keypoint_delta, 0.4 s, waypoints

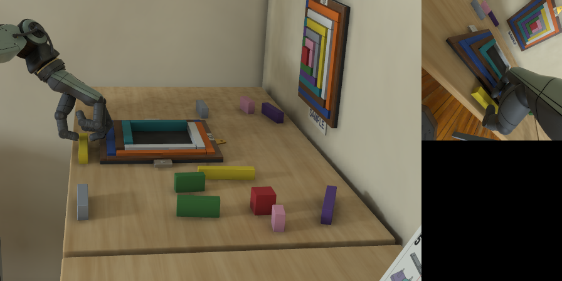R -264 530 1471, 5 94 -34, 99 1 17, 10, tips 22 35 129, 23 77 130, 8 52 89, -13 48 79. Base. Camera 542, 1 33 94, 100 -5 0

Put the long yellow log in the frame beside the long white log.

R500503500504500501496500499t500502500i500494500m500500500r500500500 B500500500
